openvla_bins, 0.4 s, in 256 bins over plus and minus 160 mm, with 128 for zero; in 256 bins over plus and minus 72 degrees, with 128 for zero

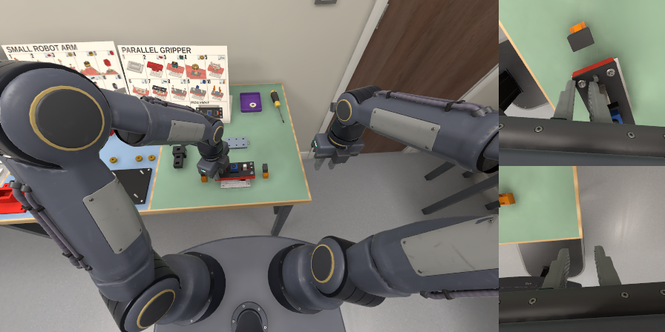R 221 -3 589, 0 52 85, 100 -6 4, 32. L -107 26 682, 0 53 85, 40 -78 48, 16. Base. Head -4 58. Camera 671, 0 -53 -85

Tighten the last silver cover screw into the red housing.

128 128 128 128 128 128 73 128 128 128 128 128 128 14 128 128 128 128 128
